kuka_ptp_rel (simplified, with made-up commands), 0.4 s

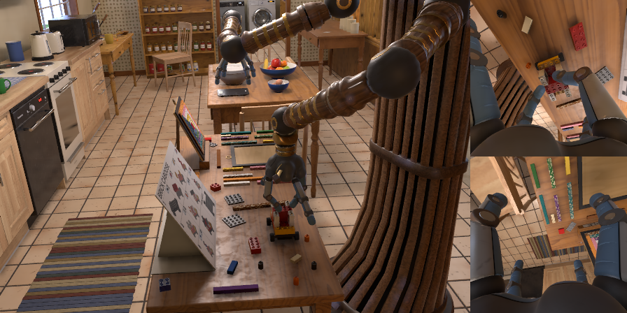R joints 29 66 79 95 -66 -102 -130, 259 -852 1074, 0 0 -100, 98 18 0, 195, tips 0 -110 179, 109 0 179, 0 109 179, -109 0 179. L joints 35 82 -124 114 67 -63 -92, 520 103 888, -1 0 -100, 100 3 -1, 29, tips 0 24 179, 145 0 159, 0 -24 179, -146 0 158. Torso joints 483. Base. Camera 1150 1199 1598, -36 -85 -39, -91 41 -4

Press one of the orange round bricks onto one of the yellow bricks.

L: PTP_REL {A1 4.25, A2 -1.81, A3 0.47, A4 3.00, A5 -2.73, A6 -2.50, A7 15.03}
L: GRIP(29.1)
